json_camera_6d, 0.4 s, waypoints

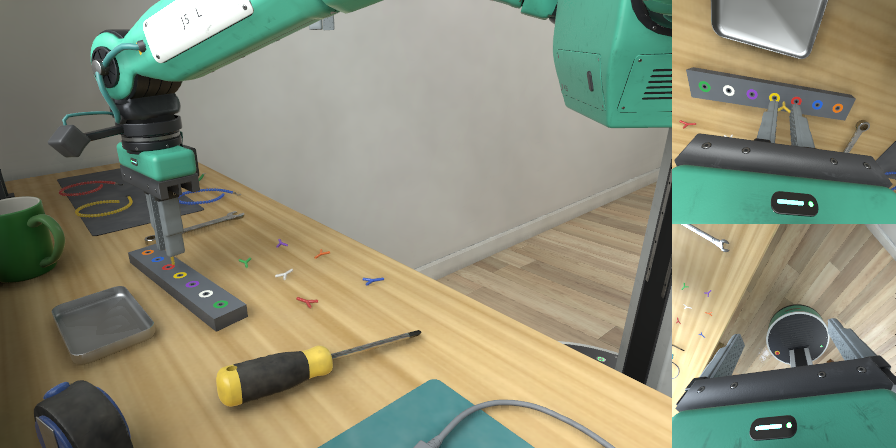R -23 -349 808, 4 93 37, 16 -38 91, 110. L -206 22 578, 3 93 37, -68 -26 68, 17. Camera 286, -4 -93 -37
{"right": {"position": [-0.023, -0.349, 0.808], "rotation": [-0.987, -0.023, 0.160, 0.157, -0.375, 0.914], "gripper": 0.110}, "left": {"position": [-0.206, 0.022, 0.578], "rotation": [-0.729, 0.272, -0.628, -0.684, -0.256, 0.684], "gripper": 0.017}}

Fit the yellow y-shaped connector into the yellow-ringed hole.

{"right": {"position": [-0.024, -0.349, 0.808], "rotation": [-0.987, -0.024, 0.159, 0.157, -0.374, 0.914], "gripper": 0.110}, "left": {"position": [-0.196, 0.031, 0.571], "rotation": [-0.730, 0.275, -0.626, -0.683, -0.254, 0.685], "gripper": 0.014}}
